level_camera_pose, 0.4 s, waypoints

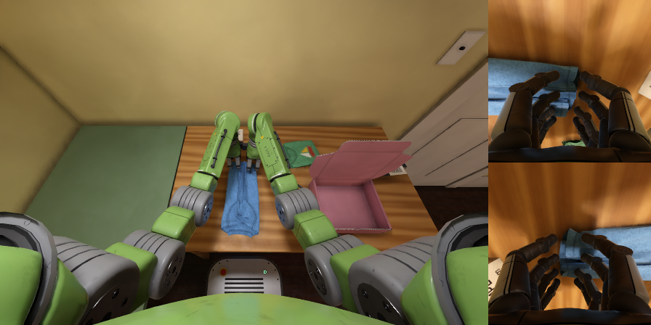R 36 721 461, -8 100 0, -1 0 -100, 36, tips 18 -26 146, 18 26 146, -18 26 146, -18 -26 146. L -41 722 469, 8 100 0, 0 0 100, 30, tips 19 23 147, 18 -23 147, -18 -23 147, -18 23 147. Base. Head 0 57. Camera 757, 0 84 54, 100 0 0
R509680365492600500499500400036t500500500i500500500m500500500r500500500 L490680367508600500500500600030t500500500i500500500m500500500r500500500 B500500500 E500500

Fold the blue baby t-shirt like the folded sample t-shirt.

R509685365491600501499501400036i500501500 L490685367508600500500500600030m500499500
